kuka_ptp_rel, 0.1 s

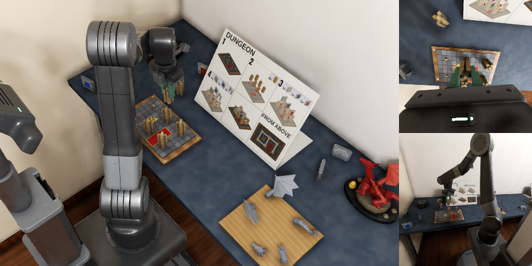R joints -45 28 93 0 59 36, 420 265 147, 0 -1 -100, 15 -99 1, 23. Torso joints 416. Base. Camera -191 -606 1271, 40 47 -79, 75 -66 -1

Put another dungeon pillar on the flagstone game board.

PTP_REL {A1 -1.95, A2 1.97, A3 -1.25, A4 0.07, A5 -0.52, A6 4.09}
GRIP(0.0)
